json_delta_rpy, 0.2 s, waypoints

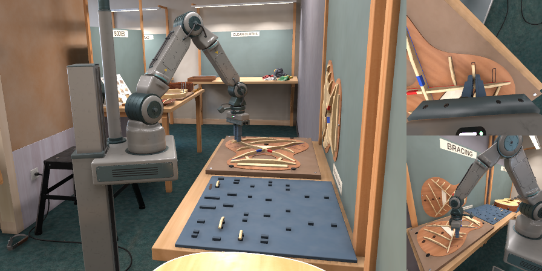R 458 218 58, 0 0 -100, -45 89 0, 5. Base. Camera 134 -1399 482, 10 97 -24, 99 -11 -3

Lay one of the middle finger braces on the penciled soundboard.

{"arm": {"position": {"x": -0.1, "y": -0.2, "z": -13.1}, "rotation": {"roll": 0.0, "pitch": -0.2, "yaw": -0.4}, "grip": 0.00}}
